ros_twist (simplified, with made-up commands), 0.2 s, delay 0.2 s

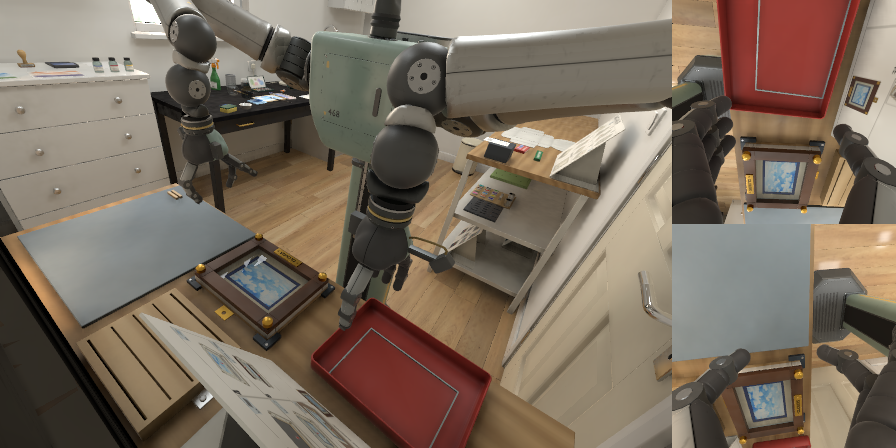R 407 -184 134, -11 0 -99, -99 -1 11, 67, tips 0 -44 142, 23 101 130, 0 41 142, -23 102 129. L 443 272 143, 1 0 -100, 100 1 1, 105, tips 0 62 145, 23 -60 147, 0 -61 146, -23 -60 147. Base. Camera 763 404 498, -69 -46 -56, -60 79 11

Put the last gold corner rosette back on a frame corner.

right_twist: {linear: {x: 0.006, y: -0.011, z: 0.005}, angular: {x: 0.00, y: 0.00, z: 0.00}}
right_gripper: {position: 0.064}
right_thumb: {thumb_x: 0.000, thumb_y: 0.000, thumb_z: 0.000}
right_index: {index_x: 0.000, index_y: 0.000, index_z: 0.000}
right_middle: {middle_x: 0.000, middle_y: 0.000, middle_z: 0.000}
right_ring: {ring_x: 0.000, ring_y: 0.000, ring_z: 0.000}
left_twist: {linear: {x: 0.000, y: 0.000, z: 0.000}, angular: {x: 0.00, y: 0.00, z: 0.00}}
left_gripper: {position: 0.105}
left_thumb: {thumb_x: 0.000, thumb_y: 0.000, thumb_z: 0.000}
left_index: {index_x: 0.000, index_y: 0.000, index_z: 0.000}
left_middle: {middle_x: 0.000, middle_y: 0.000, middle_z: 0.000}
left_ring: {ring_x: 0.000, ring_y: 0.000, ring_z: 0.000}
cmd_vel: {linear: {x: 0.000, y: 0.000}, angular: {z: 0.00}}
